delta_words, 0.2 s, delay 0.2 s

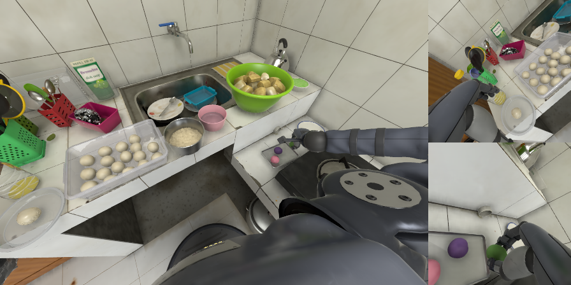R 390 549 414, 23 97 8, 19 -12 97, 19, tips 22 35 125, 21 68 126, 4 68 125, -10 38 59, -21 38 54. L -432 209 30, 0 100 0, 41 0 -91, 96, tips 15 12 123, 21 -106 124, 4 -106 125, -13 -107 122, -28 -104 102. Head -24 52. Camera 632, 0 79 62, 100 0 0

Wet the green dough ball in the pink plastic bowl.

R left 41 up 42 near 4 tipnear 1 ccw 2 tipright 2 close 15t500503499i500498500m500499500r500500500l500500500 L right 0 E501500
